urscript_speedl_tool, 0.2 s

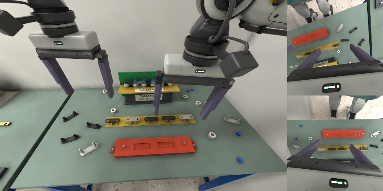R 108 253 201, 0 100 0, -99 0 11, 128. L -172 219 257, 0 100 0, -99 0 11, 128. Base. Camera 484, 0 68 74, 100 0 0

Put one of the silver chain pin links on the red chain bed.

speedl(in_tool([0.000, 0.000, 0.000, 0.00, 0.00, 0.00]), a=5) # right
rq_move(0) # right
speedl(in_tool([0.000, 0.000, 0.000, 0.00, 0.00, 0.00]), a=5) # left
rq_move(0) # left
set_base([0.010, 0.000, 0.02])
